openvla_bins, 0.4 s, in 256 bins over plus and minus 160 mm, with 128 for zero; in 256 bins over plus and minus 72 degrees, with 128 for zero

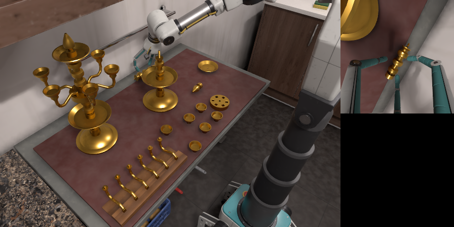R -116 -217 1256, -24 49 84, -65 -72 24, 68, tips 0 -40 199, 35 20 199, -35 21 199. Base. Camera 791, 1 -71 -70

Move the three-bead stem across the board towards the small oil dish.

120 132 143 128 128 128 99 128 128 128 128 128 128 128 128 128 128 128 128
